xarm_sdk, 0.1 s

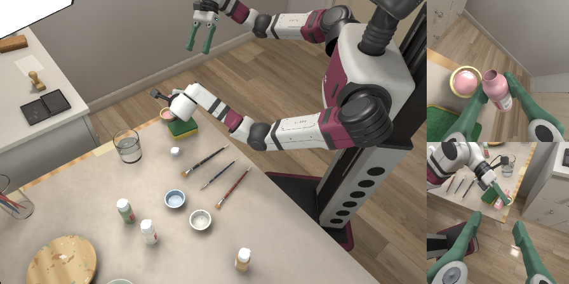R 538 -179 211, 22 68 -70, 82 -51 -25, 62. L 609 -58 70, 34 -75 -57, -9 -63 77, 24. Camera 381 719 819, 7 -62 -78, -99 -12 1
right.set_servo_cartesian([538.3, -178.7, 211.2, -160.4, -42.4, 44.5])
right.set_gripper_position(527)
left.set_servo_cartesian([609.4, -57.7, 70.1, 126.4, -16.4, 12.4])
left.set_gripper_position(206)

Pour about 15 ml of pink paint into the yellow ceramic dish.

right.set_servo_cartesian([547.0, -161.6, 206.5, -159.3, -43.6, 43.8])
left.set_servo_cartesian([612.3, -53.2, 84.0, 129.3, -22.9, 11.1])
left.set_gripper_position(176)
